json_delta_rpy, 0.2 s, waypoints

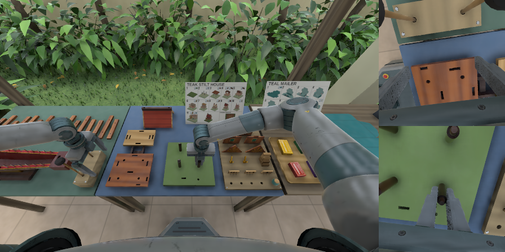R 465 -53 835, 1 -1 -100, 0 -100 1, 16. L 444 462 900, 0 0 -100, 100 0 0, 128. Base. Head 0 50. Camera 132 2 1550, 64 0 -77, 0 -100 0

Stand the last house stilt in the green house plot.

{"right": {"position": {"x": -0.1, "y": -0.2, "z": 0.3}, "grip": 0.30}, "left": {"position": {"x": -0.1, "y": -0.1, "z": -26.2}}}
